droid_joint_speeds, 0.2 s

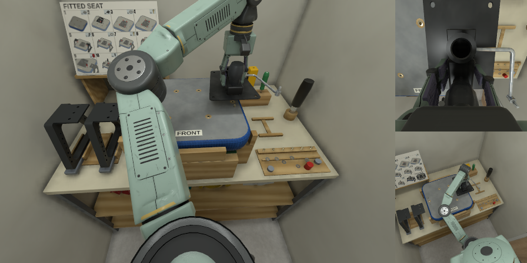R joints -22 111 75 73 74 109 124, 764 -169 1032, 0 0 -100, -1 -100 0, 55. Torso joints 599. Base. Head -4 47. Camera 237 -6 1328, 68 -5 -73, -7 -100 0

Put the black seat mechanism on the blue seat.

[-0.62, -0.09, -0.15, 0.43, -0.03, 0.01, 0.17, 0.62, 0.000, 0.000, 0.000, 0.00, 0.00, 0.00]
